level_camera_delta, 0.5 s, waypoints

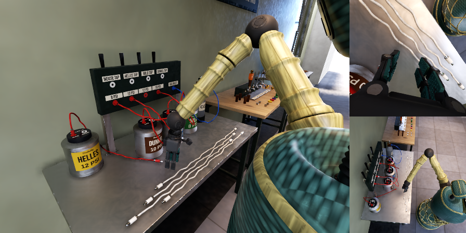R -13 543 691, -9 100 3, -26 1 -97, 50. Base. Camera 638, 0 39 92, 100 0 0

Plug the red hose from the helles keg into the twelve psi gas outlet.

R480540570500500499500 B500500500
